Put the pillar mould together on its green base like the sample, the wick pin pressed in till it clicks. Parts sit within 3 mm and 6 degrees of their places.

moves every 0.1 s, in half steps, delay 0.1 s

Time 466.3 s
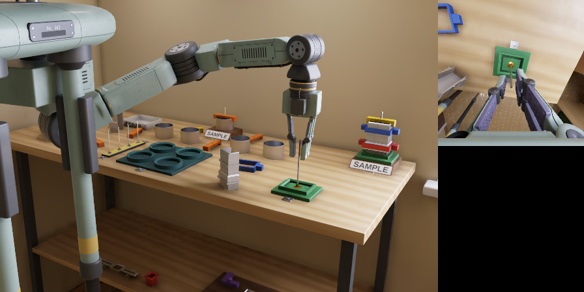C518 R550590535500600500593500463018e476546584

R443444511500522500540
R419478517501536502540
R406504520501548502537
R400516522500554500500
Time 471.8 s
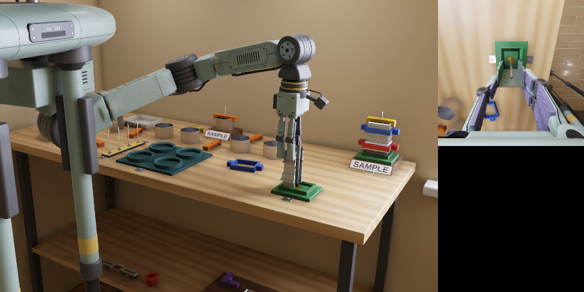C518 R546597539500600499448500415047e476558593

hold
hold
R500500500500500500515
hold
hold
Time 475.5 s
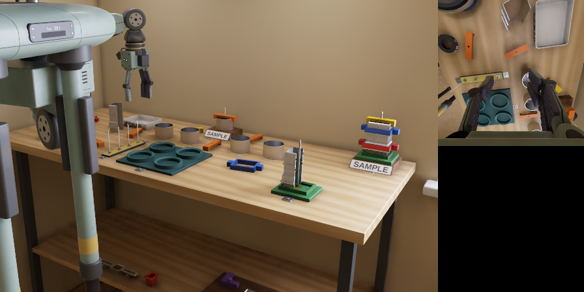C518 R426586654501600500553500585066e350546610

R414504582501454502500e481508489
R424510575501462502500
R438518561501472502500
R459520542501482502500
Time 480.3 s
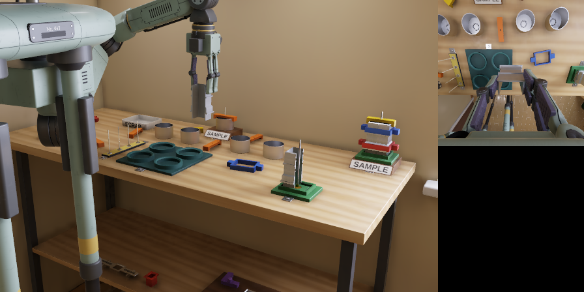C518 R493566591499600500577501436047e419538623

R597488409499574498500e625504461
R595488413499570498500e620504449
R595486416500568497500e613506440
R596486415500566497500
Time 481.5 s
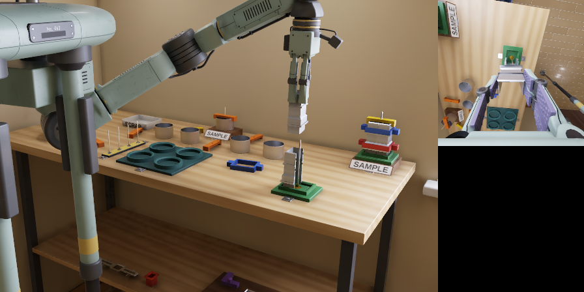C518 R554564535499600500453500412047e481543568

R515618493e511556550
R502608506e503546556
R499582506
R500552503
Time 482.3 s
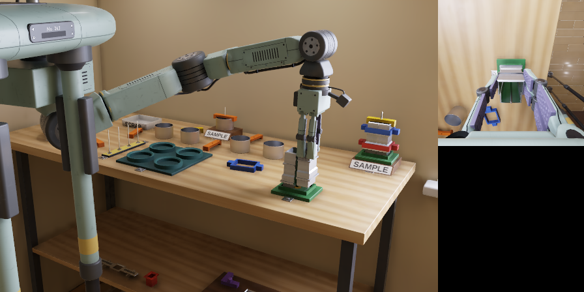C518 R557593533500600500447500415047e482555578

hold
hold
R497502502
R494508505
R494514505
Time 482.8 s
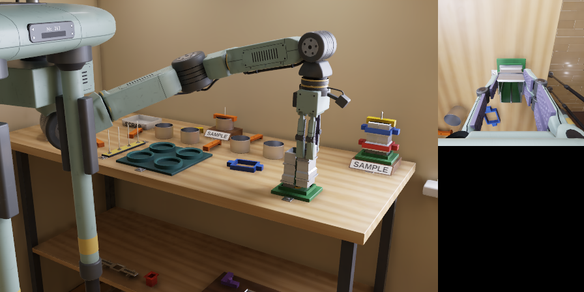C518 R556594533500600500448500415047e482555580

R497514502
R498512501
R500512500
hold
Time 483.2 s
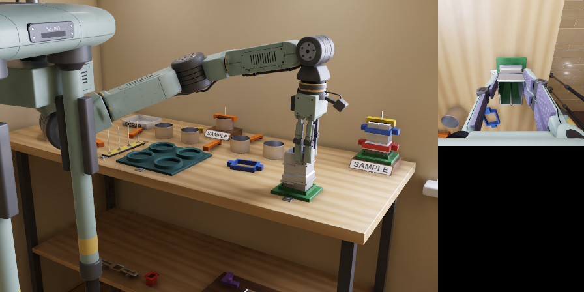C518 R556596533500600500448500415047e482556581

hold
R500500500500500500500
hold
R500500500500500500515
hold
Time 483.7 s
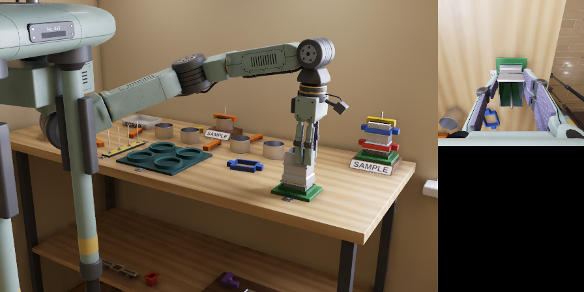C518 R556597533500600500448500415048e482556581

hold
hold
hold
hold
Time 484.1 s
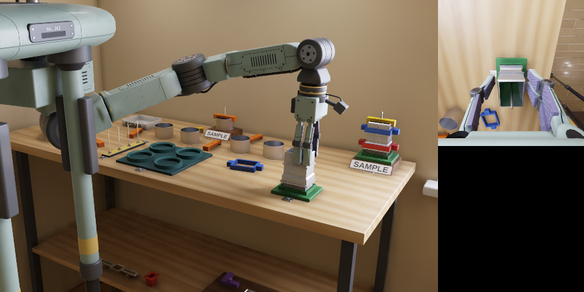C518 R556597533500600500448500415063e482556581

R500496500
R500482500
R495466504500500500521
R476456521500498500500
R453454544
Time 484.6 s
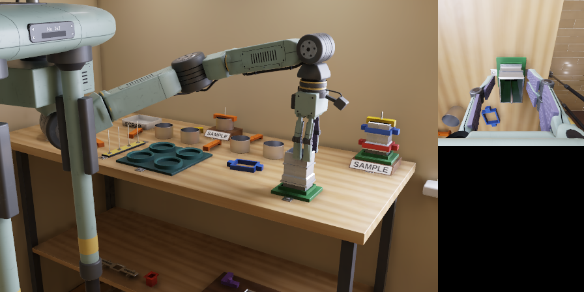C518 R555592534500600500448500415064e480553582

R428470567500498500500
R411488582500496500500
R405500589
R402504589500496503500
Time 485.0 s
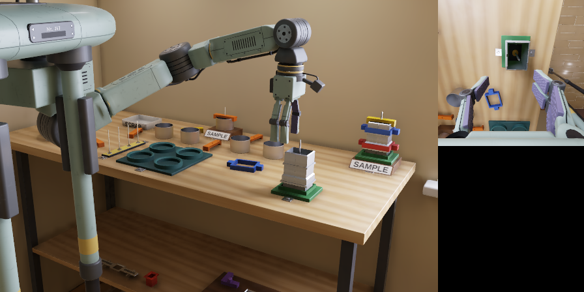C518 R539587549501600500450501413084e465550603

R402508589500494503500
R402508592500494503500e404516582
R405506589500494503500e402520573
R402508592500494503500e395522567
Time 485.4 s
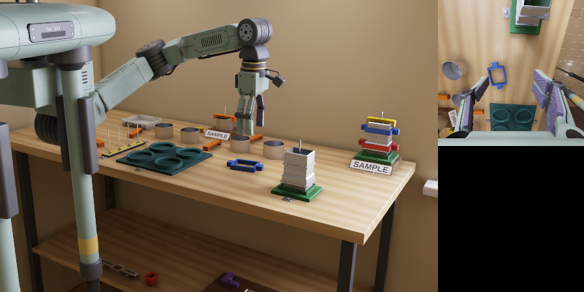C518 R518588568501600500453500412084e444553621

R402508589500494503500e384506552
R404508588500494503500e371490540
R403506591501494502500e369496531
R402506592501492502500e372510524
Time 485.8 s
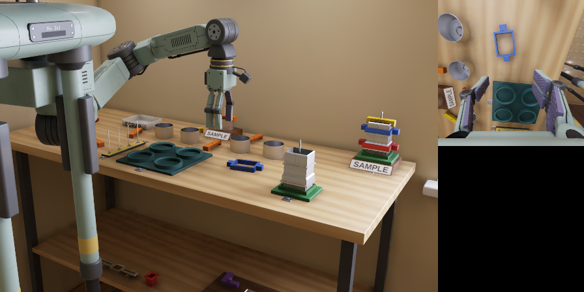C518 R497589588501600500457500410084e417553631

R403508591500492503500e368500509
R404508588500494503500e372502498
R404506588501494502500e372496485
R405506589500492500500e378498476
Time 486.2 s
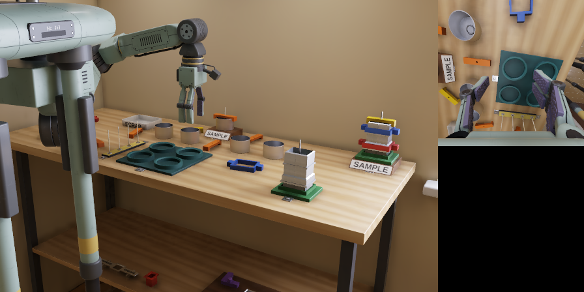C518 R476591607500600500462500408084e388554631

R406506588500492500500e388500470
R405506587500492503500e395496463
R403506591501492502500e404504461
R405506589501494502500e417502458
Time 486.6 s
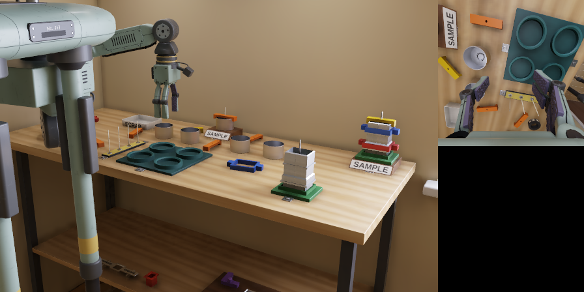C518 R455592626500600500467500405084e365555623

R403508591501494502500e424496455
R402506589501492502500e435504459
R405506587501492502500e448516469
R405508589500494500500e456494463
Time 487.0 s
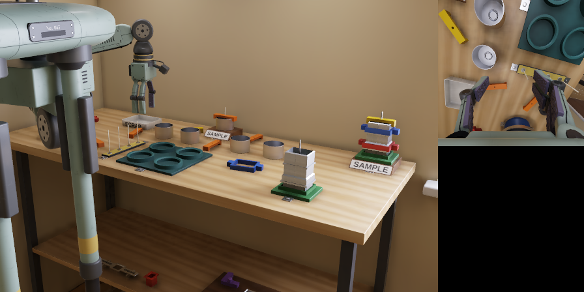C518 R434594645500600500472500404084e350557615

R405508589501494502500e466486466
R403504591501492502500
R406506591503494500500
R404508592503494500500
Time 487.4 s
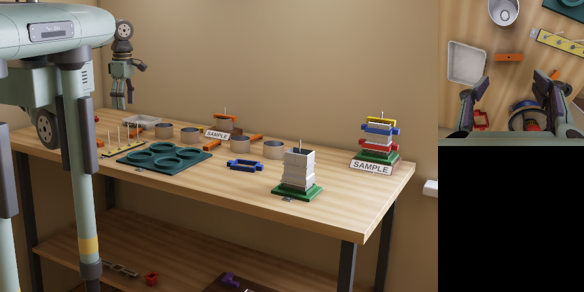C518 R413595665500600499477499403084e344557610

R405506589501494502500
R403506591501494502500
R406508591501496502500
R405510589501496502500
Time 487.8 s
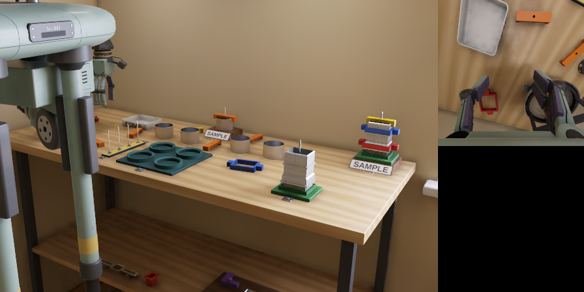C518 R392596684501600499481499402083e345559612

R408514590503496500500
R415520584503496500500
R436532565
R459540545502498503500
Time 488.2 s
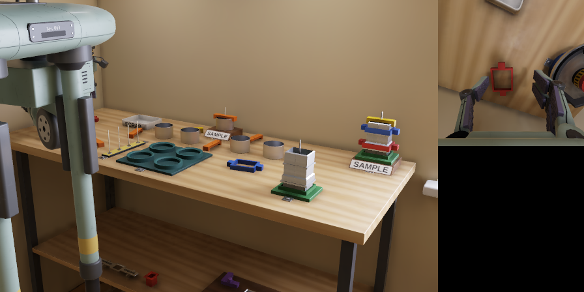C518 R372600702501600499484499401084e352562618

R483536524
R497526510
R504514502
R503504500
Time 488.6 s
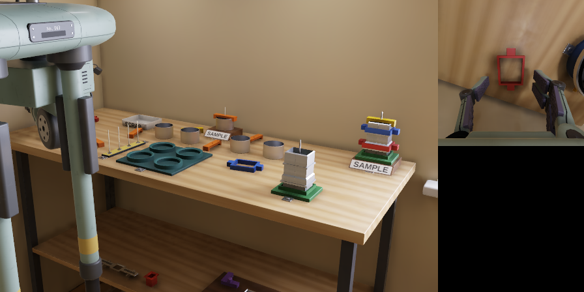C518 R368607706500600500484500401084e353565619

hold
hold
hold
R500514500
R500530500500500500491
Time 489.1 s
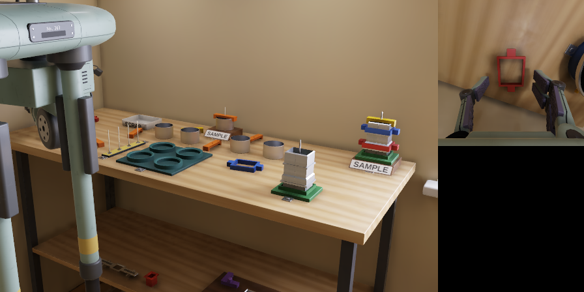C518 R369608706500600500484500401083e352565619

R500542500
R502546499
R500536500
R500522500500500500485
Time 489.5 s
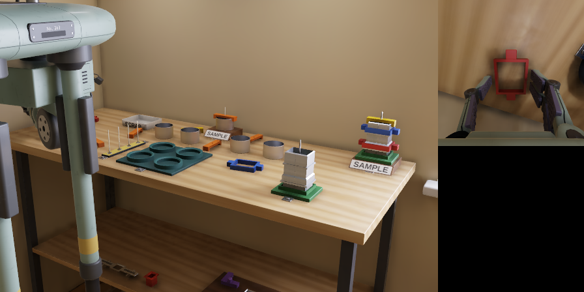C518 R369617706500600500484500401075e350570619

R500510500
hold
hold
hold
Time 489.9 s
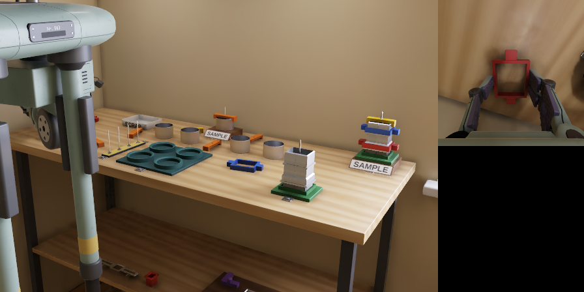C518 R369618706500600500484500401065e350570619

R500500500500500500492
R500498500
R500484500
R502464499
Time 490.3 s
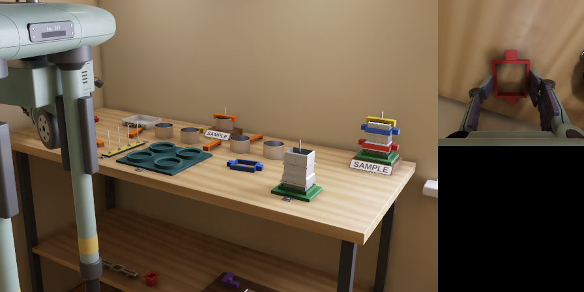C518 R369617706500600500484500401065e350570619

R508442491
R521428481
R548432458500502500500
R574450432499504498500
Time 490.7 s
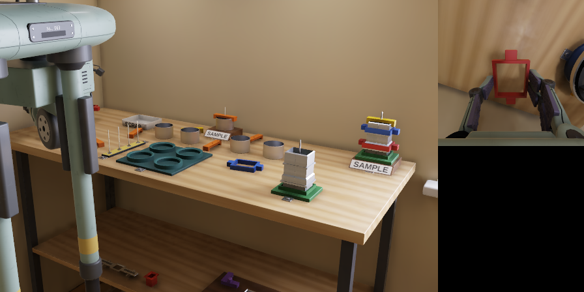C518 R374603702500600501484501401065e350563617

R587468417499504498500
R590480414499504498500
R595486413497504500500
R592488416496506498500
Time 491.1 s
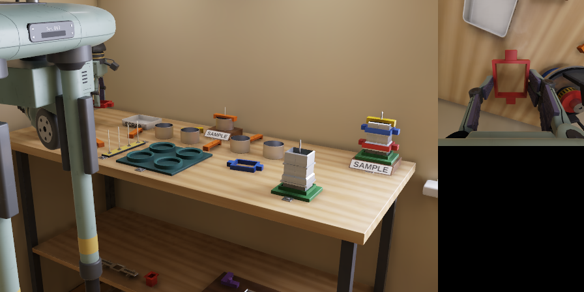C518 R393598684499600501481501402065e344559611

R592488413498506497500
R590486414499504498500
R595486413499506498500
R595488416497506500500
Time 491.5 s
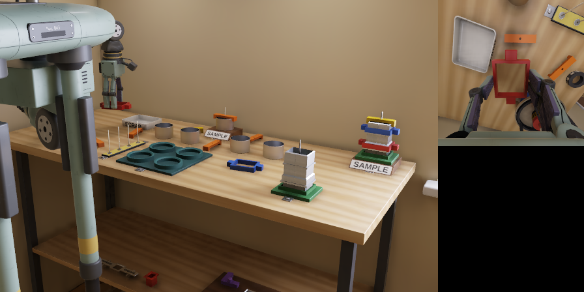C518 R413595665500600501477501403065e345556610

R595488413497506500500
R595488413499506498500
R595488413499508498500
R593488415499508498500
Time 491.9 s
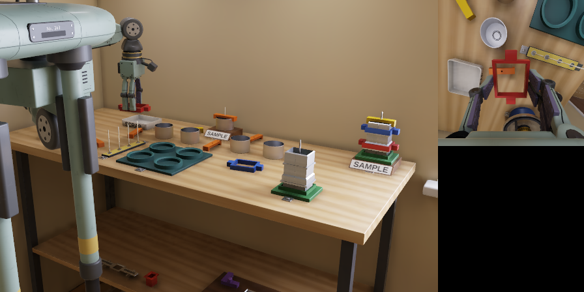C518 R433592646499600501472501404065e351551613

R595488413499508498500
R593486415499506498500
R595486413499506498500e571482533
R595486413499508498500e583498542
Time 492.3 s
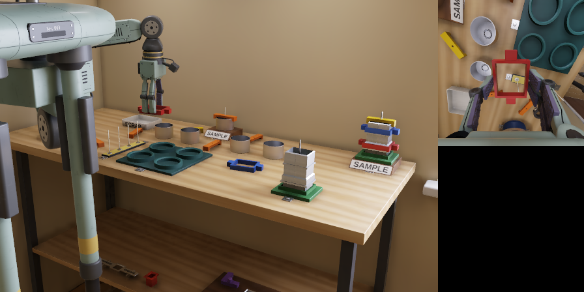C518 R453589628499600501467501405065e365545619

R593488415499508498500e589496537
R595488413497508500500e604504539
R592486416499506498500e606498529
R595488416499506498500e610490518
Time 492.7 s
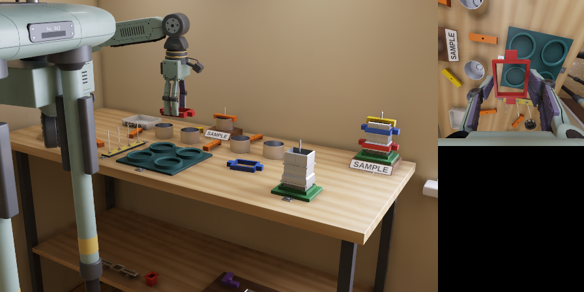C518 R473587609500600500462500407065e387544626

R592488416499506498500e617498513
R593488415499508498500e619498503
R592488416499508498500e619494491
R593486415499506498500e625504484
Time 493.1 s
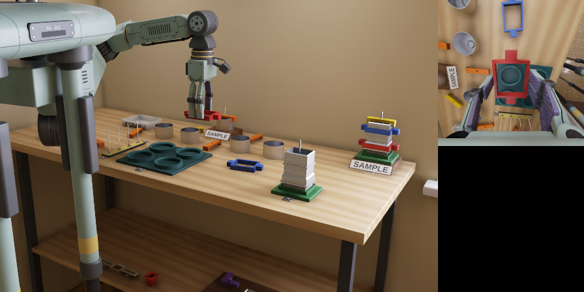C518 R493584591499600500457500410065e413543626

R592488416500506497500e622502474
R592490416502506499500
R593486415502506499500
R592486416499506498500e612510448
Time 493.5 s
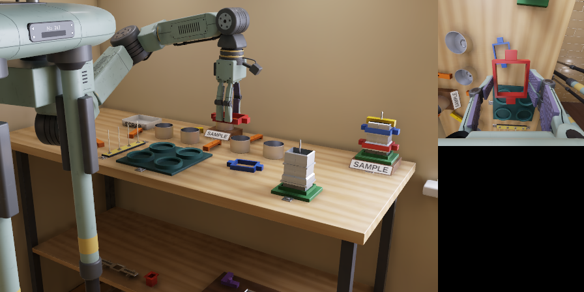C518 R513581572499600501453500412065e438541618

R593488415e614520442
R593490418500504497500e602508429
R593488418500506497500
R590490417
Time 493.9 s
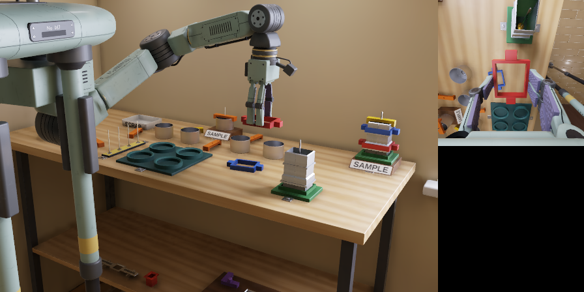C518 R533578553499600500450499413065e462543602

R588502421500504497500
R583516428
R559536449500502497500
R533550474
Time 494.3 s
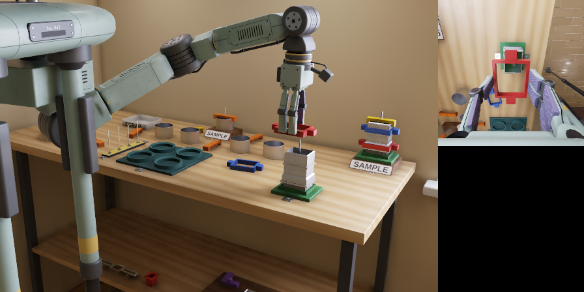C518 R549582537499600500448500414065e476546583

R514544495
R504528502
hold
hold
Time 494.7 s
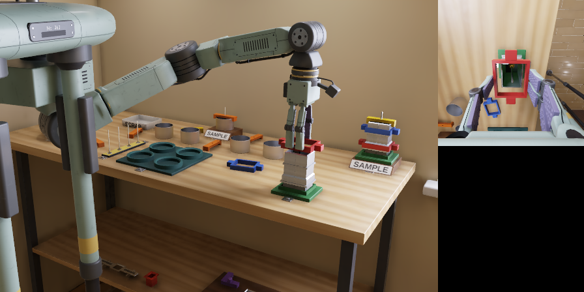C518 R551588537500600500448500414065e477549584

R500500500
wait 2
R499512498
R498524497500502500500
R499532498
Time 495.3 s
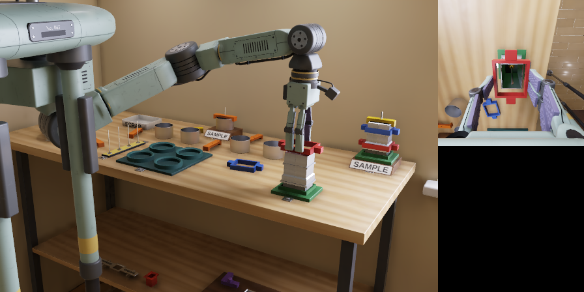C518 R551591536500600500448500415065e477550585

R499534498
R500536500501500502500
R500536500
R500536500
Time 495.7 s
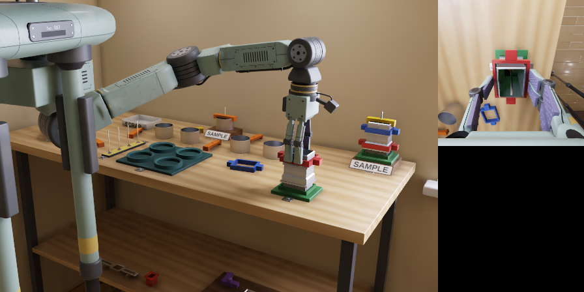C518 R551599536500600501447500415065e478553587

R498536501
R501536502
R500534500
R500530500
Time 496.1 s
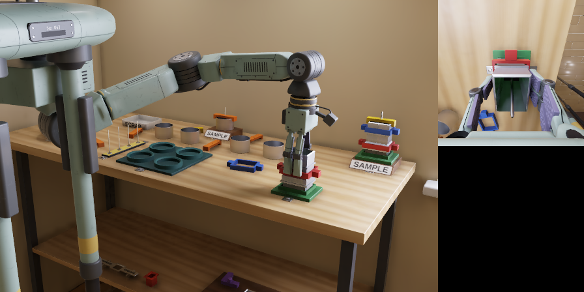C518 R551607536500600501448500415065e478557588

R500522500
R500510500
hold
hold
R500502500500500500515
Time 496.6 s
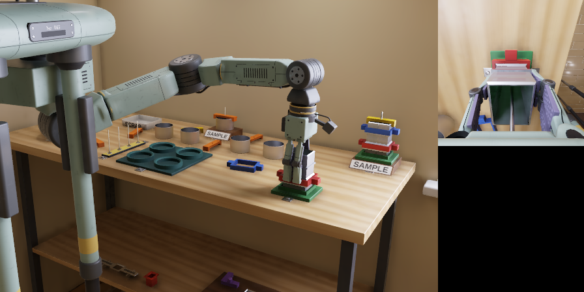C518 R551609536500600501448500415065e478558589

hold
R500500500
hold
hold
